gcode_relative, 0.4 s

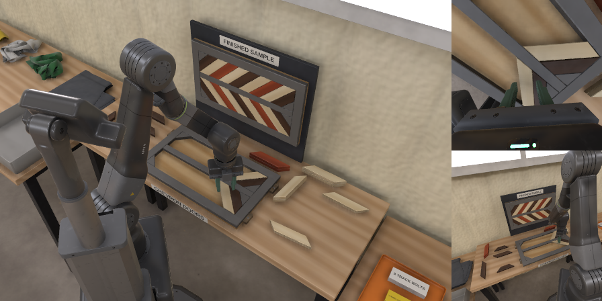R 201 -357 49, 0 0 -100, -7 -100 0, 39. Base. Camera -690 -170 1124, 70 -15 -70, -21 -98 -1

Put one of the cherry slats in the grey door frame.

G91 G1 X32.5 Y-47.2 Z27.4 A-2.1 B-0.1 C11.7 S38.8
